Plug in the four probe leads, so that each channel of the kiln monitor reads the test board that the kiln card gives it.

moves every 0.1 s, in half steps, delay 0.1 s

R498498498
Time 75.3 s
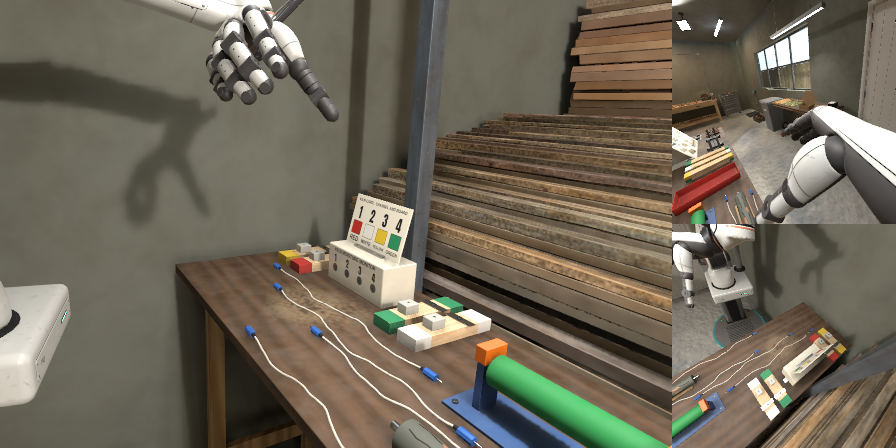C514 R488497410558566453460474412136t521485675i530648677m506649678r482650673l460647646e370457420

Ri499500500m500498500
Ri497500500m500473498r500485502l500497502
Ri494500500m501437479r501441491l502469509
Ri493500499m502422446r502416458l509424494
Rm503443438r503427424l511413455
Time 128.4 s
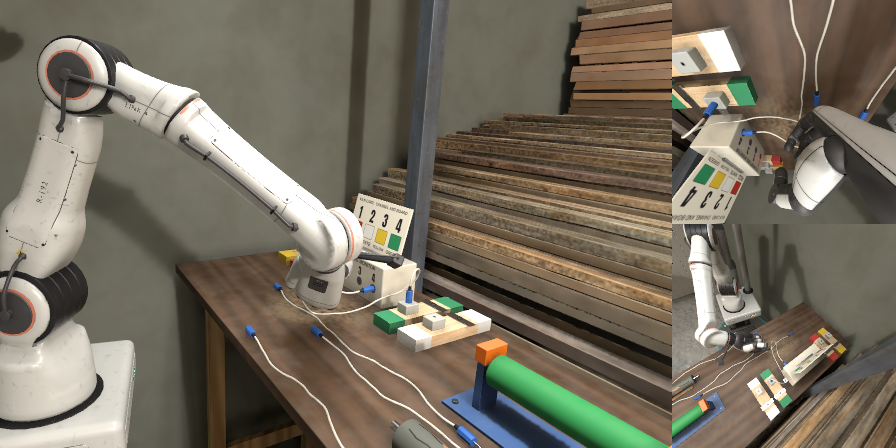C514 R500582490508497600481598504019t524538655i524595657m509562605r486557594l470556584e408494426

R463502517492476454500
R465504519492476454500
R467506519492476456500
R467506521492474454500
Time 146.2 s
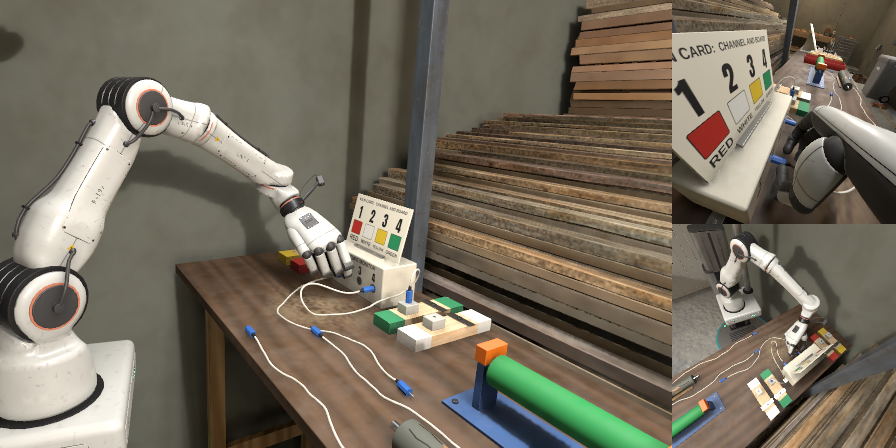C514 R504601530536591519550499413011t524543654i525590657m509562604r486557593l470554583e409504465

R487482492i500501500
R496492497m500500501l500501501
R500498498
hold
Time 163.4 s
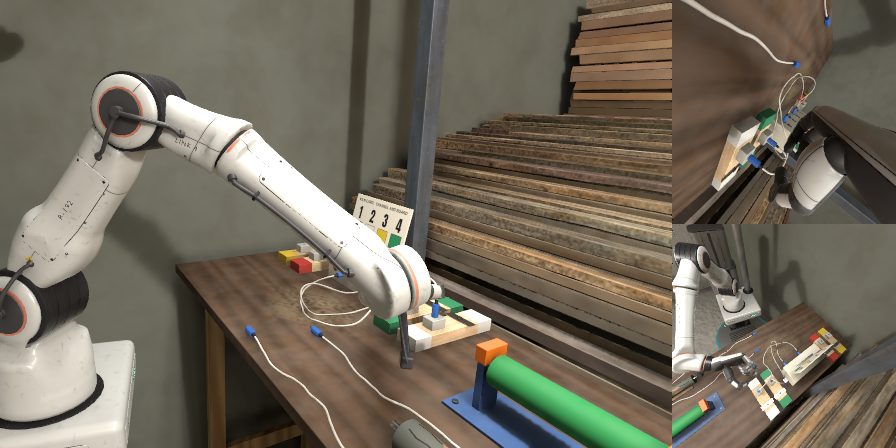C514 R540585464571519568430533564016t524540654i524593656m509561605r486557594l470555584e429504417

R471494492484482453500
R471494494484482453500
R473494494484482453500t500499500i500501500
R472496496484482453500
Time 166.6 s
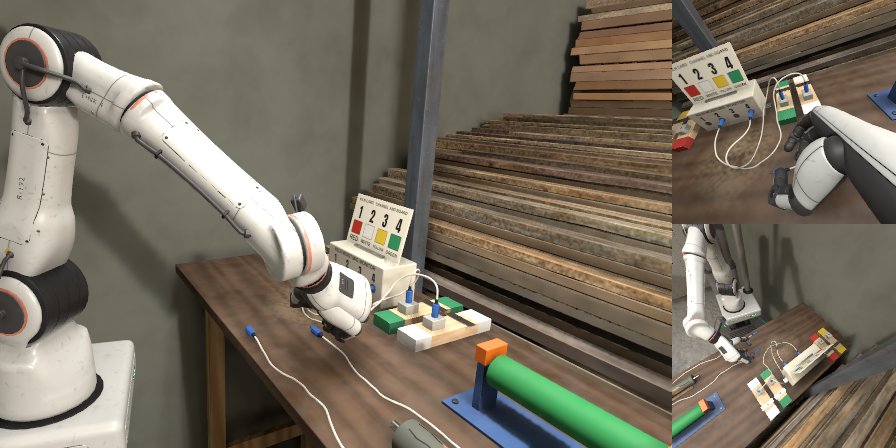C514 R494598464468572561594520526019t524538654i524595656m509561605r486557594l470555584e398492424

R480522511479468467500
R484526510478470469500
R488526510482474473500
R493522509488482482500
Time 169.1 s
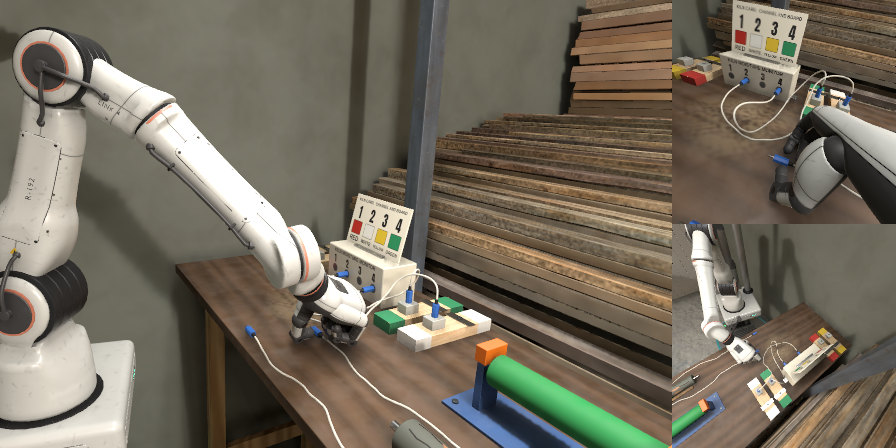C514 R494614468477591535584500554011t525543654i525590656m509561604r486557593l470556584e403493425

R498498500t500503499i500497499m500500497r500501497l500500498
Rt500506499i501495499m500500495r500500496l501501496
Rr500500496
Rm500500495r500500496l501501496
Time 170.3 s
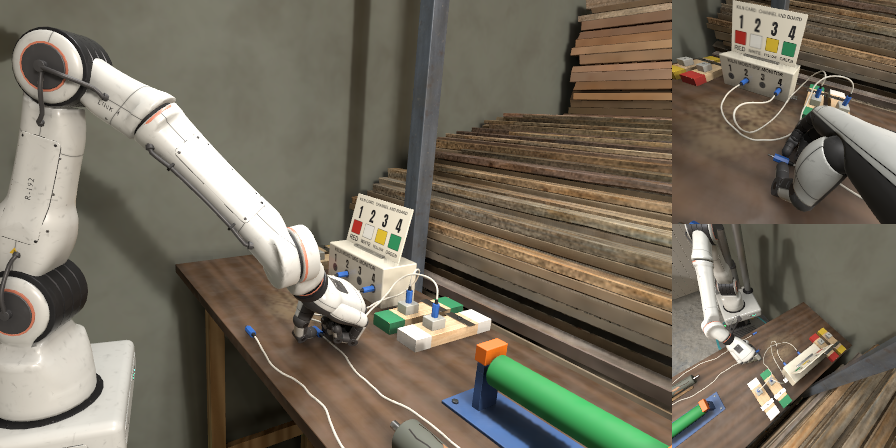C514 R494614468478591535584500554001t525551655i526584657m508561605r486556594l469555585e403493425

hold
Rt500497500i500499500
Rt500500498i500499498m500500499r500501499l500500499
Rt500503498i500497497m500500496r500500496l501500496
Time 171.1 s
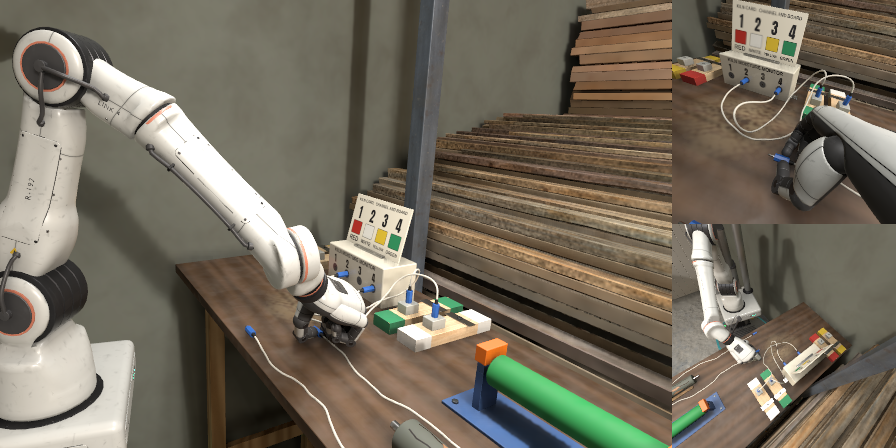C514 R494614468478591535584500554000t525551653i526581656m509562599r486557589l470556580e403493425

Rm500500496r500501496l500501497
R500496502t500506497i501493497m500500496r500501496l500501497
R499488504t501507497m500500496r500501496l500501497
R500474514496496499500t501506498i501494498m500500496r500501496l500501497
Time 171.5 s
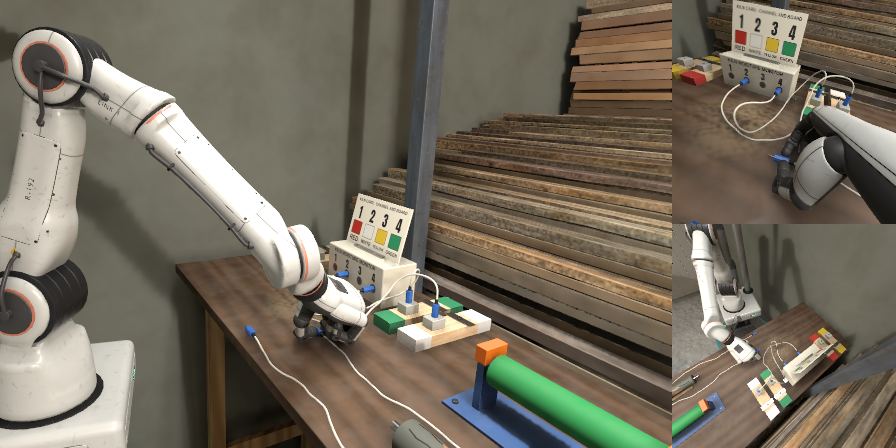C514 R494614468478591535584500554000t524552654i526581656m509562594r486557584l470557576e403493425

R499452534488490498500t501503499i501497499m500501496r500501497l500501497
R498438558478484497500t501504499i501496498r500502498
R496434584469478493500t501505498i501495497m500502498r499502498l500501498
R495436604463474489500t501506498i501494497
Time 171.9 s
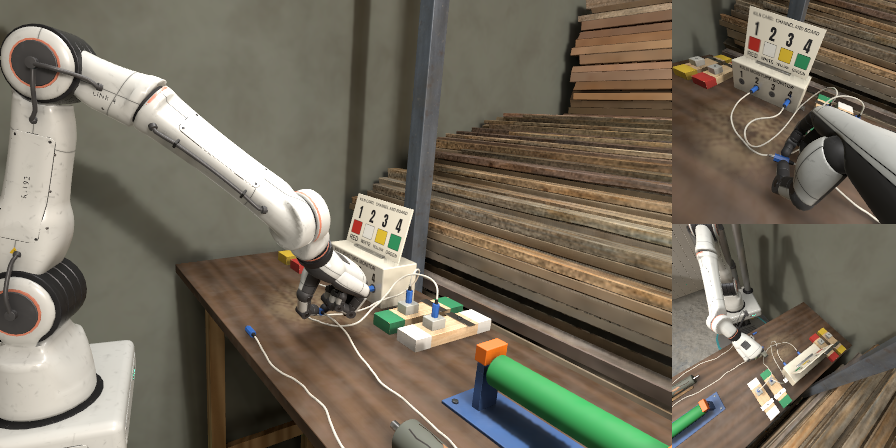C514 R494602479477596518578507563000t525552654i526581657m509563590r486559581l469559573e396491428

R494444614460474484500t501507497i501493497r499502499
R491452616458476480500t500505498i500495498m500500499r500502499
R490460614461478474500t500503499i500497499
R488466613464478469500m500499500
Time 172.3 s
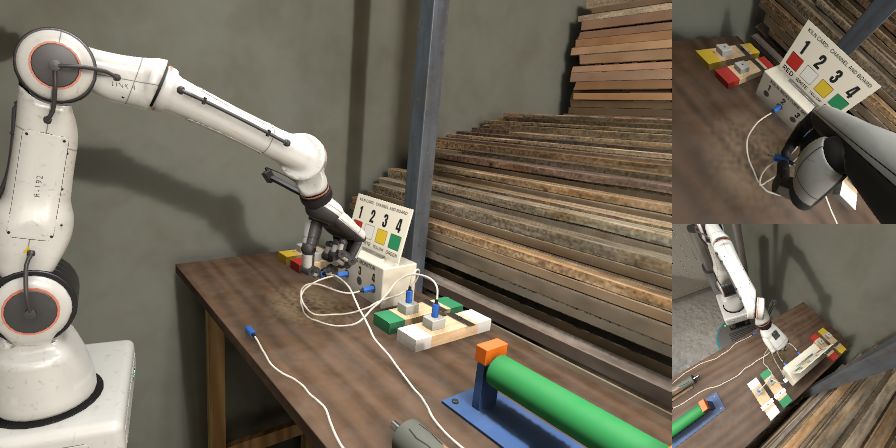C514 R494592502491598483567518572000t524552654i526581657m509564589r486561579l469559572e397492434

R488470613467480465500t501504499i501496498m500500501
R486476609469480461500t501505498i501495497
R487480607474478458500t501504498m500501500
R487484603478478456500t501505497
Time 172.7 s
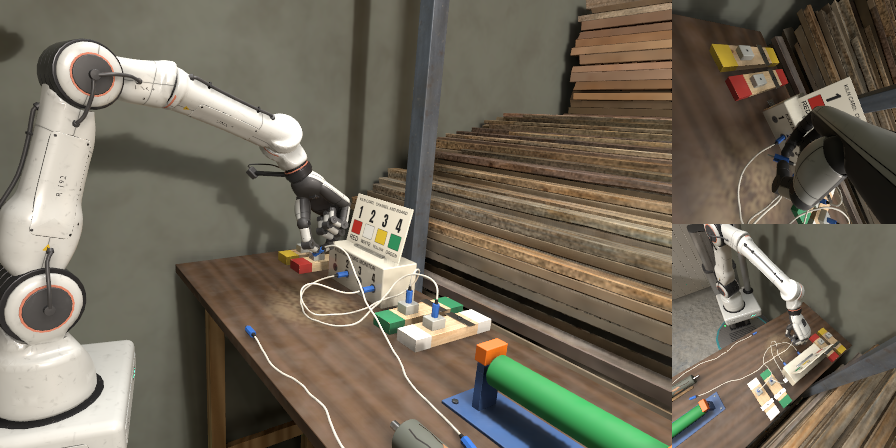C514 R493585526522589461561519577000t525552654i526581657m509564589r486561579l469559572e399494446

R488488597482478455500t501506497i501494497
R488492597484476453500t501507497i501493497
R489496593489472452500t501508497i502492496
R489502589493470452500
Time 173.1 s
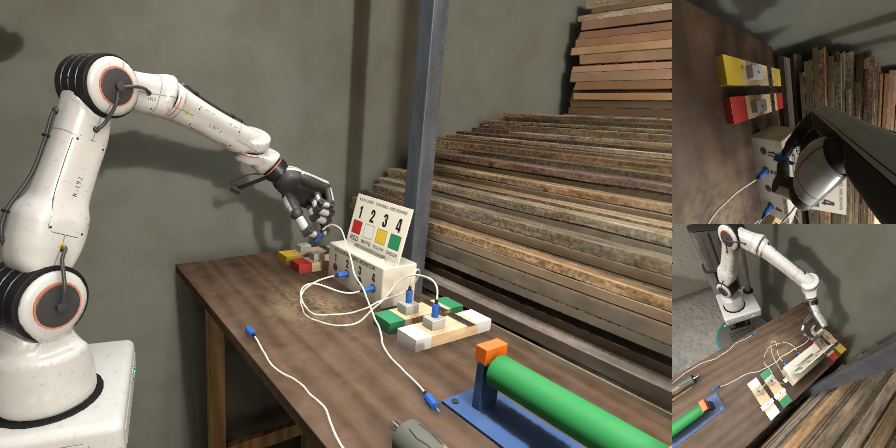C514 R493582548557571458551510585000t525552654i526580657m509564589r486561579l469559572e399498458

R490508583496468455500t501509497i502492496
R493514576500468458500
R495524564501468464500
R497530546500472472500
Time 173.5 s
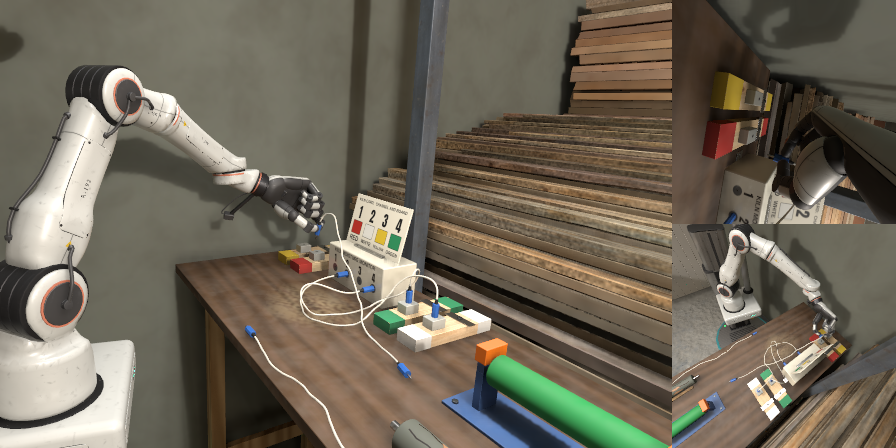C514 R492583568583549473532498595000t525553654i527580657m509564589r486561579l469559572e398502466

R500528526501482482500
R501518508501490490500
R503510496t501507497
Rt501504498i500495498
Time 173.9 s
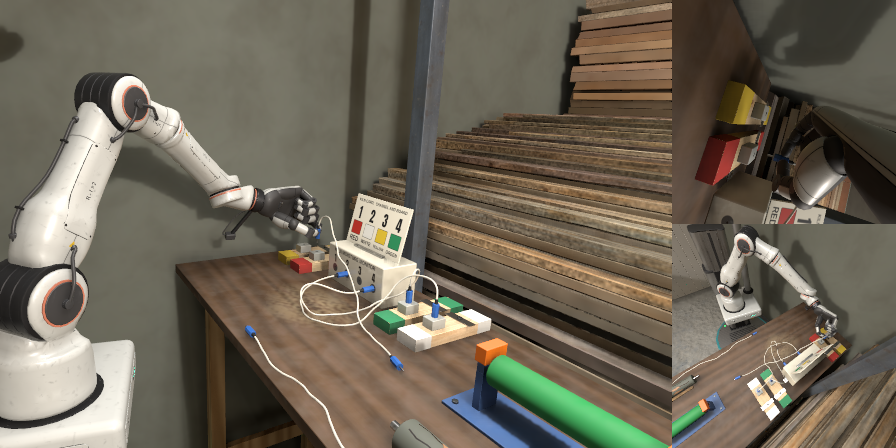C514 R492587573589541481523495597000t525553654i527580657m509564589r486561579l469559572e399503469

Rt501503498i500496498
Rl501500501
Rm500499501r500500501
hold
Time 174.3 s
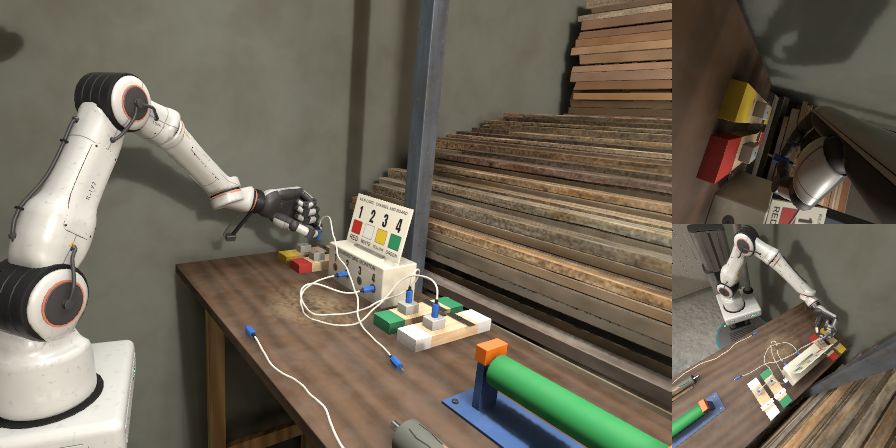C514 R492587572589541481523495597000t525552654i526580657m509564589r486561580l469559572e399503469

R501498494
hold
R501498496
hold
hold
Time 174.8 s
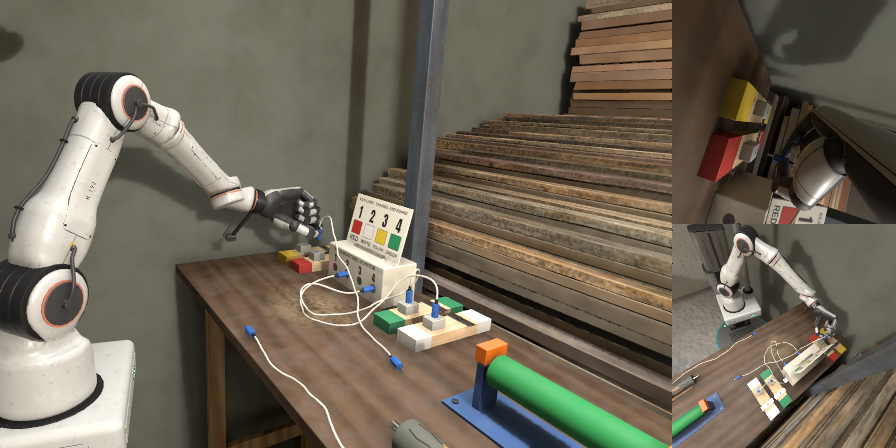C514 R493587572589541481523495597000t525552654i526580657m509563590r486561580l469559573e399503469

Rt500506498i501495497m500500501r500499500
R499502496t501509497i502492496
R497506495i502491496m500501500r499500499
R495508495498500500500i501491496
R494508497t501508496m500500499
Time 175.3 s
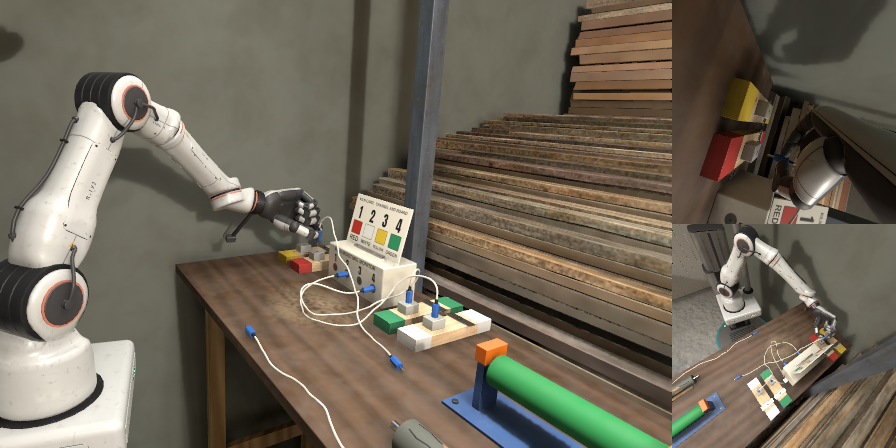C514 R493588572589541481523495597000t525553654i527580657m509564591r486560581l469559573e399503469

R497508495498498498500m500500499l500500499
R497508495
R497508495
R496506497
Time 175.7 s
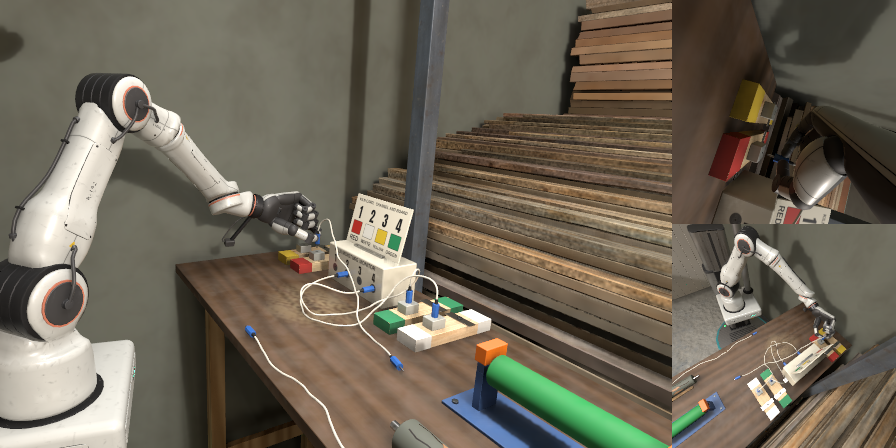C514 R492591571590540482522496598000t525553654i526580657m509564589r485561580l468559572e399504470

R499506496
R499506496
R500506498
R500506498
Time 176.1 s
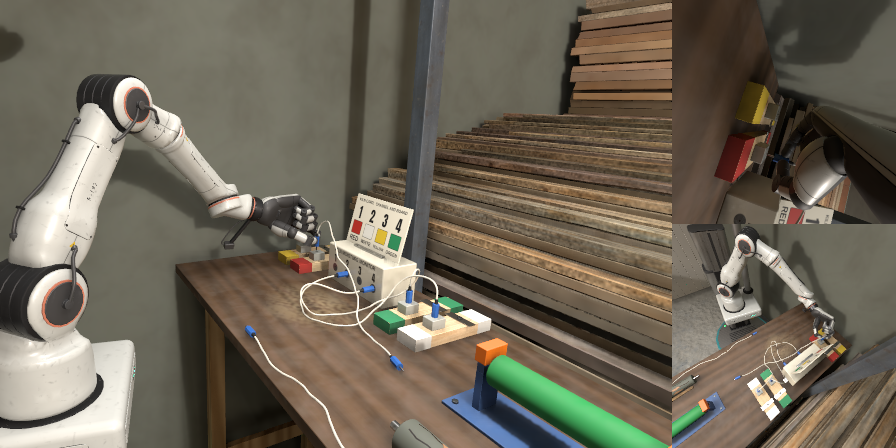C514 R491592571590540482522496598000t525553654i526580657m509564589r485561580l468559572e399504470

R500506498
R498506498
hold
Rt501510496i502490495
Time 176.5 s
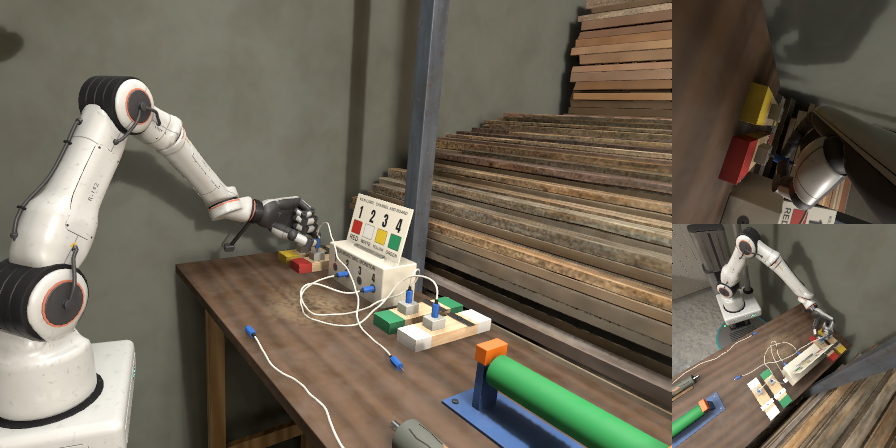C514 R491594571590540482522496598000t525553654i526580657m509564589r485561580l468559572e400505471

Rt502512495i503488494
Rt502514493i503486492
Rt503518491i504482489
R501504496t503521488i503478486
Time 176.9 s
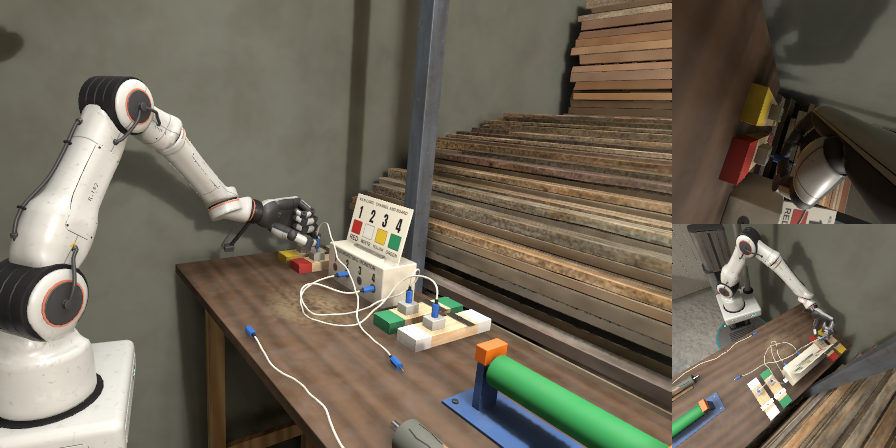C514 R491594571590540482522496598000t525553654i527580657m509564589r485561580l468559572e400505471

R501506496t504522488
R498508498i505478487
R499510496
R499512496t504522488
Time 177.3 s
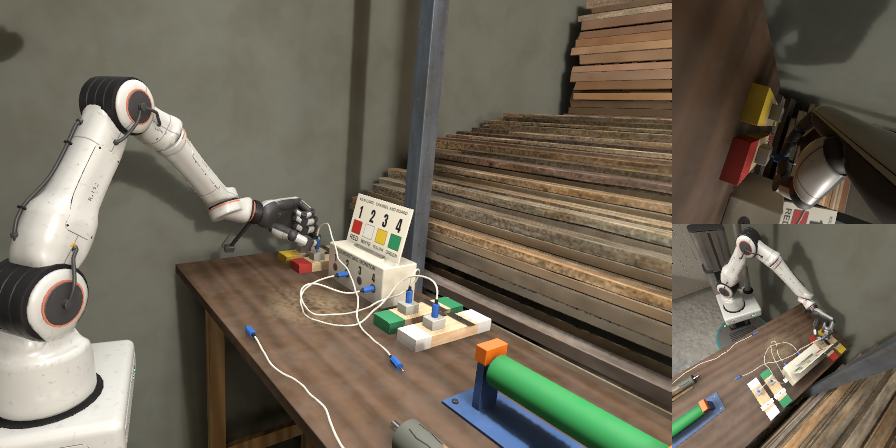C514 R491595571590540482522496598000t524553654i526580657m509564589r485561580l468559572e400505472

hold
R498510498
hold
R501512496
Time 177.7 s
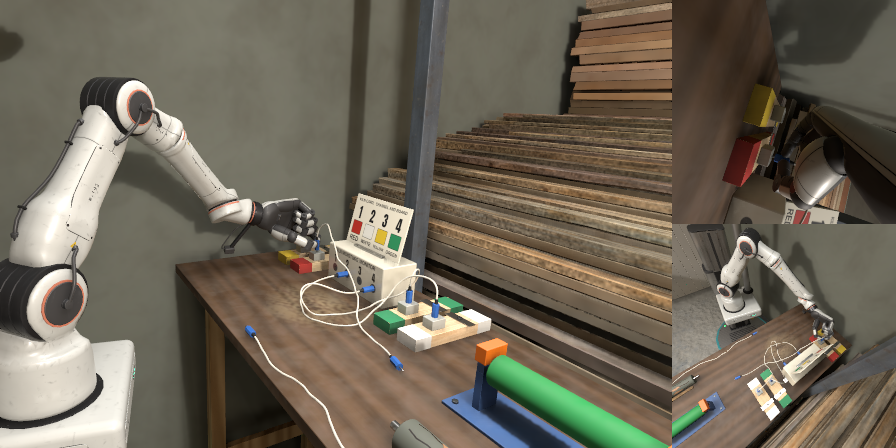C514 R491595571590540482522496598000t524553654i526580657m509564589r485561580l468559572e400505472

R501514496
R499518496
R499522496
R501526496
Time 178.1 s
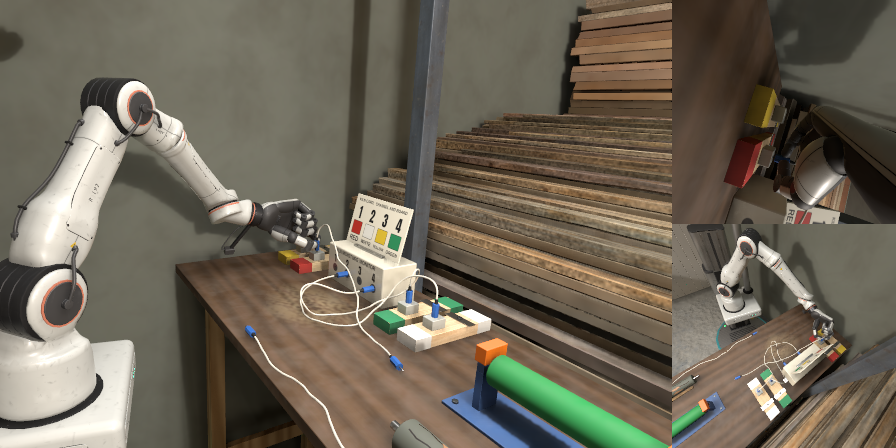C514 R491596571590540482522495597000t523554654i526580657m509564589r485561580l468559572e400505472

R501526496
hold
hold
R499506496
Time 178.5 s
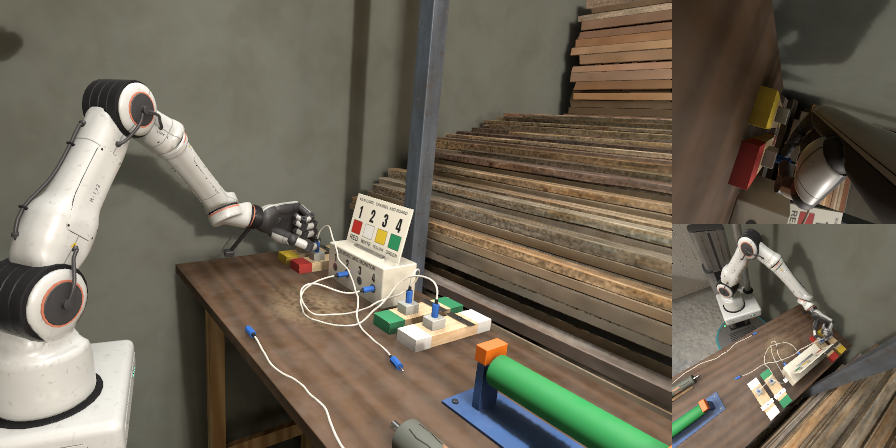C514 R491597571590540482522495597000t522554654i526580657m509564589r485561580l468559572e400506473

R499496496t505517491i504483490
R499494496t501506497i501494497
R499496496t499499500i499500500
Rt498499500i494501499
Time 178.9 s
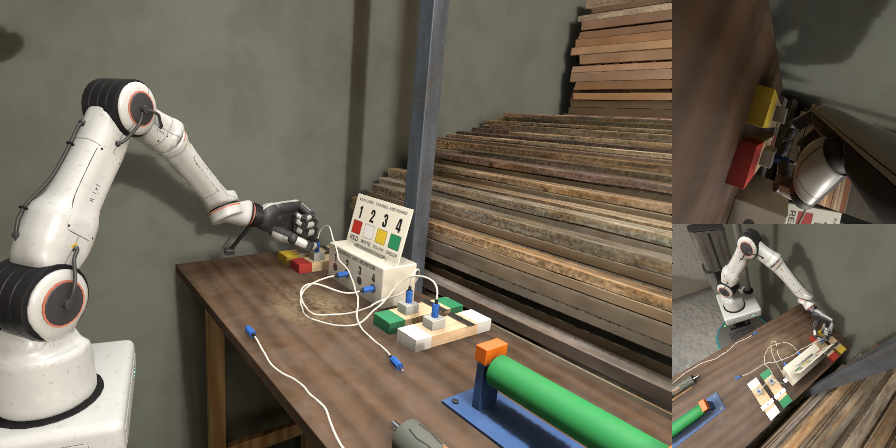C514 R491597571590540482522496598000t522553654i528581657m509564589r485561580l468559572e400506472

Rt499497500i498502500
Rt500497500i499502500
Rt500494500i498505500m500499502r500499502l500499502
Rt501496500i498506499m500499508r500498506
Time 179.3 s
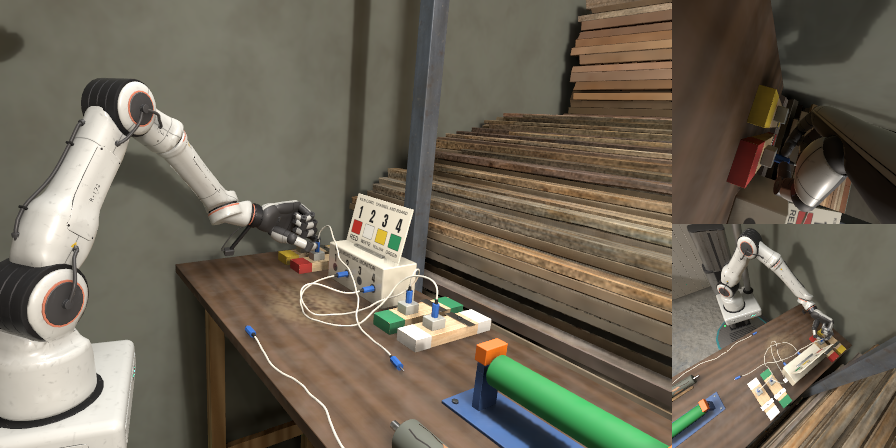C514 R491597571590540482522496598003t522549654i526584657m509564590r485561580l468559572e400505472

Rt502497500m500497511r500498505l501497507
Ri500501499m500498511r500498509l501499504
R498498498t502498500i500501500m500500503l502498508
R492492499t501498500m500500503r500499507
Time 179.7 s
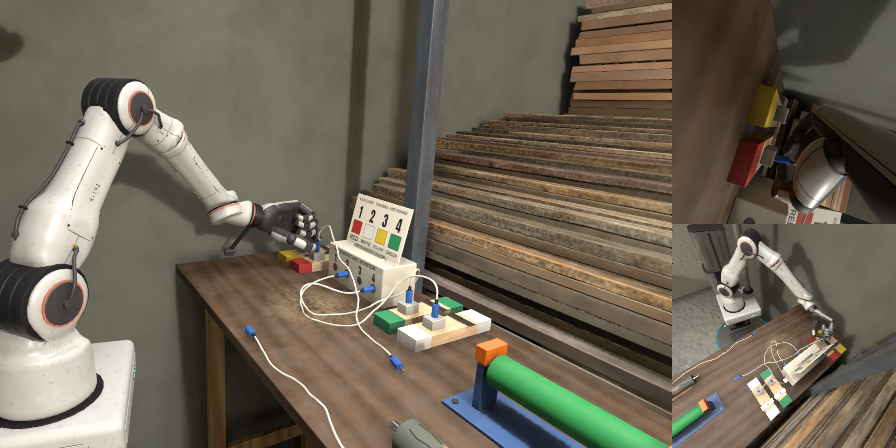C514 R491597571590540482522496598007t524546654i525589656m509561601r486558589l469557579e400505472

R484486502t501497500i500502500m500500503r500500503l501499505
R475480503t500496500i499502500m500500503r500500503
R473480502500500500500i500502500m500501503l500500502
R484486500
